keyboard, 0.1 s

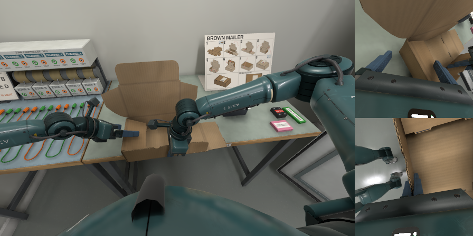R -27 454 261, -26 97 -3, -15 -1 99, 3. L -203 421 343, 56 68 48, 80 -29 -53, 110. Base. Head -8 46. Camera 1331, 0 72 70, 100 0 0

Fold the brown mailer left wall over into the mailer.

R> x2 L> d2 r1 s1 k1 q1 j1 x40
